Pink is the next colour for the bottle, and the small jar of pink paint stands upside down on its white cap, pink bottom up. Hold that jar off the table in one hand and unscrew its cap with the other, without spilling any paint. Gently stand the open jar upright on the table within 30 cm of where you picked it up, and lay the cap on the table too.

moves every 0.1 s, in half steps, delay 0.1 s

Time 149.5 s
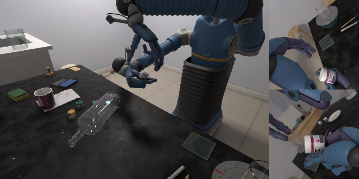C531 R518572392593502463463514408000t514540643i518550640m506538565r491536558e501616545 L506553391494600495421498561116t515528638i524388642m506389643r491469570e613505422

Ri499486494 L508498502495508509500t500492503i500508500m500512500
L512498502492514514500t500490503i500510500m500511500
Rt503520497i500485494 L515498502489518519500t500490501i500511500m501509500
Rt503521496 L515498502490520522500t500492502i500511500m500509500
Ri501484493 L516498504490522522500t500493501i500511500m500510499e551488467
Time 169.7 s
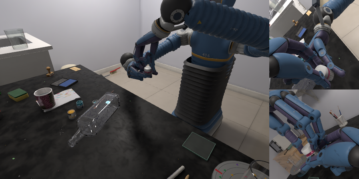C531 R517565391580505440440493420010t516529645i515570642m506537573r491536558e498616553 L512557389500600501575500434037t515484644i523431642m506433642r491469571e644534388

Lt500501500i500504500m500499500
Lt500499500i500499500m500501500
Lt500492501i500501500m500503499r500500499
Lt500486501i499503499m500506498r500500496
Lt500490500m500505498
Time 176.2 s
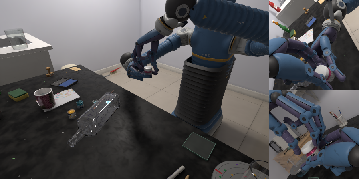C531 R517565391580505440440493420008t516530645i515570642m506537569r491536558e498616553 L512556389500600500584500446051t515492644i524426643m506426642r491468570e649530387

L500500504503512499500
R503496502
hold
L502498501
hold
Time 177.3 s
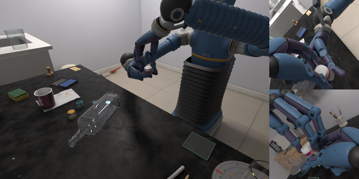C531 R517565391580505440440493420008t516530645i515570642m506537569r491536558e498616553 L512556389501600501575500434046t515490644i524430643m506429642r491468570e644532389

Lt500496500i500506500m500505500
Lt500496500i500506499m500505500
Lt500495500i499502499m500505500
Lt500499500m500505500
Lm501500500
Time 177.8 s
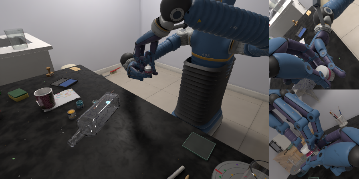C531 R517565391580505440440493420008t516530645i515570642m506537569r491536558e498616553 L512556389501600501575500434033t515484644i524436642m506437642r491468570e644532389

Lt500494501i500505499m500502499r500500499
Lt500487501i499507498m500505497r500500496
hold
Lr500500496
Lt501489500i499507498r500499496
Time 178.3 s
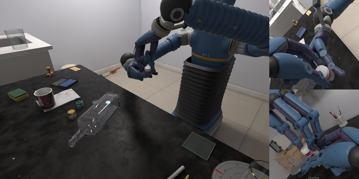C531 R517565391580505440440493420008t516531645i515570642m506537569r491536558e498616553 L512556389501600501575500434030t514483645i524437642m506438642r491468567e644532389

L501498503500490500500
L503498504500472500500r500499497
L503496502500450500500t502489501r500499497e527478492
L503494502500430500500t503488501m500505498r500499497
L504494505498418499500t503487501m500506498r500499497
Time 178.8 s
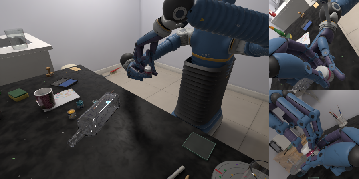C531 R517565391580505440440493420008t516531645i515570642m506537569r491536558e498616553 L512556389501600501587499450030t514482644i524437642m506438642r491467561e649530387

L502500505498412499500t502485501i499508498m500507498r500499498e533438511
Rt500512498 L500498504497412501500t502484501r500498498
R499494502 L502496505497412501500e500424532
L501494507497412501500m499507497
L499496506497412501500e469432547
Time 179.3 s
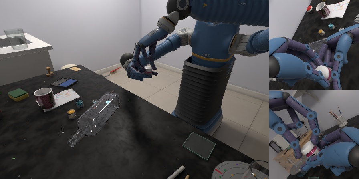C531 R517565391580505440440493420010t516529645i515570642m506537569r491536558e498616553 L512556389502600501596498527029t514481645i524437642m506437642r491464558e658511391

L500498504498412499500
L500498504498412499500e440448558
L498498503497412498500
L498496503497412498500e419470562
L498494503497412496500
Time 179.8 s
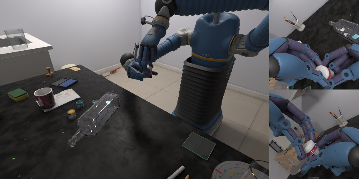C531 R517565391580505440441493420010t516529645i515570642m506538569r491536558e498616553 L512556390501600502547498588029t514481645i524437642m506438642r491464558e648494405

Rt502514499 L500494504497412496500
L500498504499420497500e417528534
L501498503499438497500
L502498501499462497500
R504494500 L503496504499484497500
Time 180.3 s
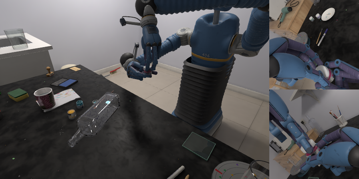C531 R516565392580505440440493420010t517529645i515570642m506537569r491536558e498616553 L511555390500600502475498597029t515481645i524437642m505438642r491464558e631494416

hold
hold
hold
L503496499500484500500
L503492499500468500500
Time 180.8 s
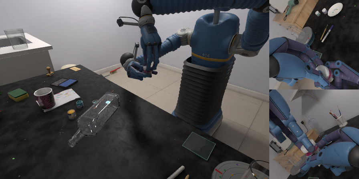C531 R516565392580505440440493420010t517529645i515570642m506537569r491536558e498616553 L511555390501600502469499595029t515481645i524437643m505438642r491464558e628494417

L500492500498462499500
Rt499513499m500500497 L502492501498466499500t502486500i498509497
L502494501500478500500
hold
L504496500
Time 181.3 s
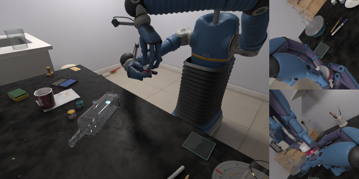C531 R516565392580505440440493420009t517530645i515570642m506538568r491536558e498616553 L511554390501600501444499583028t515481645i524437642m505438642r491464558e622497421

hold
hold
L503490499
L504482497m501506498
L509474491
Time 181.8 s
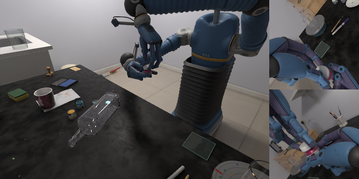C531 R516565392580505440440493420009t517530645i515570642m506538567r491536558e498616553 L511554390501600502443499582028t515481645i524437642m505438642r491464558e622497421

R502496501 L517472478500502500500
R494498506500502500500 L531482449499506502500e517502482
R486500513500504500500 L541504427499508502500e529508468
R478502520500506500500 L536538431499506502500
R472504526499508502500 L526568450t500491500i499506498m500503499
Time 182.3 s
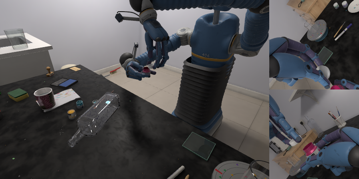C531 R515565393579505439439493421009t517530645i515570642m506538567r491536558e497616555 L516550380500600501446499584028t515481645i524437642m506439642r491464558e628495417

R466506527500508500500 L514588467e502546469
R465504529498508499500 L508592477e496546475
R468502528497508501500 L508592482t501491501e490548476
R466508527 L510592483500502500500e489552475
R467508525500504500500 L510592483e489552478
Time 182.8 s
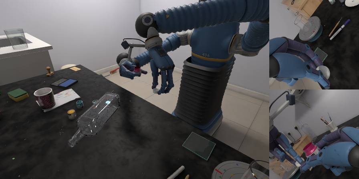C531 R505567400574504433433492426009t517530645i515570642m506538567r491536558e495617564 L520573371500600501447499585029t515482644i524438642m506438642r491464558e630504408

R467514525500504500500 L508592486e486554481
R466512527 L505582491e483548486
R469510526 L504570497
R472510526 L504566500
R471516523 L503568499
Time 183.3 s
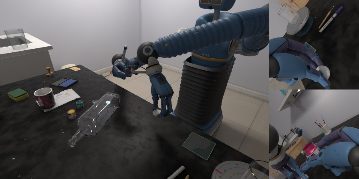C531 R495571406573504431432492427009t517530645i515570642m506538567r491536558e495620570 L521597368500600501448499585029t515482645i524438642m506438642r491464558e629514404

R473512519e501514510 L503554499
R477508517e502510508 L503536499e484528500
R483504514 L503520499e487524499
R490500510 L502508501499500502500e491526495
R497502505 L504506500e492528493
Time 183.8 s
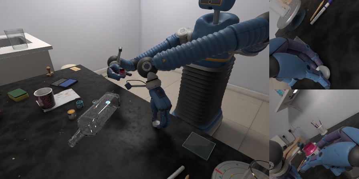C531 R488574411573504431432492427009t517530645i515570642m506538567r491536558e495622574 L521610368500600501448500585029t515482645i524438642m506438642r491464558e628521402

Lt500493501i499504499m500502500
R503496499 Lt500498500i500501500m500501500
Lt501500500i500499500m500500499
Lt500501500m500500499
Li500499500m500499500
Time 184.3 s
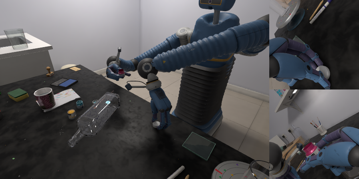C531 R487575412573504431432492427009t517530645i515570642m506538567r491536558e496623575 L521611367500600500448499585031t515483645i524437643m506438642r491464558e628523400

Lt500501500i500499500m500498500
Rt498513499 Lt500503500i500497500m500496500
Lt500507499i500492499m500491500r500502504
Lm500493500r500502506
Lt500503499i500496500r500502507
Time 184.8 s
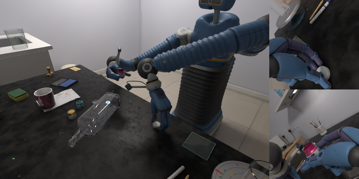C531 R487575412573504431432492427009t516530645i515570642m506538567r491536558e496623575 L521611367500600500448500585040t515487645i524432642m507432642r491465558e628523400

Lm500499500r500501507
Lt500499500r500502506
hold
Lr500501502
Lr500500501
